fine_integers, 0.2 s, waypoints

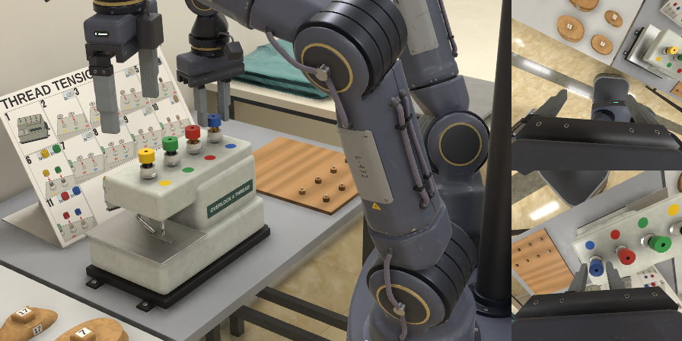R 475 -204 240, 1 0 -100, 62 78 0, 34. L 424 222 430, 0 0 -100, 0 -100 0, 110. Base. Camera -12 1118 808, 27 -86 -43, -96 -28 -3
47480,-20448,23975,10279,29616,-10,3379,42438,22232,42979,31413,1,-30,11000,0,0,0

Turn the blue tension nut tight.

47434,-20448,24007,10320,29601,58,1779,42426,22226,42985,31414,1,-14,11000,1,1,0
